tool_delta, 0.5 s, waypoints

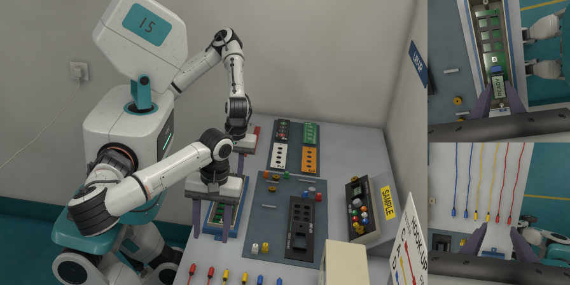R 31 816 966, 0 100 0, -98 0 18, 60. L 101 906 1345, 0 100 0, -98 0 18, 33. Base. Camera 955, 2 50 87, 100 -5 0

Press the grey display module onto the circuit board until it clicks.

R500500500 L500499508500500500491 B500500500
